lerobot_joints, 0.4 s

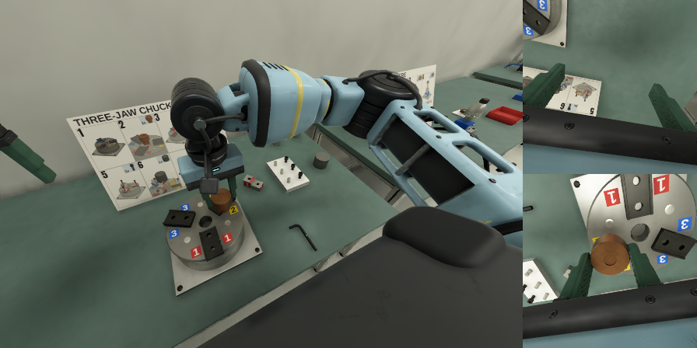R joints 123 24 -86 106 -84 94 -98, 449 -57 181, 0 0 -100, -1 100 0, 47. L joints 137 44 -87 93 106 -106 51, 514 252 306, 0 0 -100, 0 100 0, 110. Torso joints 401. Base. Head -26 46. Camera 189 -35 506, 63 -30 -72, -44 -90 0
{"right_j1.pos": 122.6, "right_j2.pos": 23.5, "right_j3.pos": -86.4, "right_j4.pos": 105.9, "right_j5.pos": -83.8, "right_j6.pos": 94.1, "right_j7.pos": -97.7, "right_grip.pos": 43, "left_j1.pos": 137.0, "left_j2.pos": 44.2, "left_j3.pos": -86.9, "left_j4.pos": 92.7, "left_j5.pos": 105.8, "left_j6.pos": -106.0, "left_j7.pos": 51.2, "left_grip.pos": 100, "t1.pos": 400.7, "forward.pos": 0.0, "left.pos": 0.0, "turn_left.pos": 0.0, "pan.pos": -25.9, "tilt.pos": 45.9}

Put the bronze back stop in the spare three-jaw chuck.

{"right_j1.pos": 120.6, "right_j2.pos": 14.3, "right_j3.pos": -88.2, "right_j4.pos": 96.9, "right_j5.pos": -86.6, "right_j6.pos": 91.9, "right_j7.pos": -97.8, "right_grip.pos": 34, "left_j1.pos": 136.7, "left_j2.pos": 44.2, "left_j3.pos": -87.1, "left_j4.pos": 93.0, "left_j5.pos": 105.7, "left_j6.pos": -105.8, "left_j7.pos": 51.3, "left_grip.pos": 100, "t1.pos": 401.8, "forward.pos": 0.0, "left.pos": 0.0, "turn_left.pos": 0.0, "pan.pos": -25.8, "tilt.pos": 45.8}
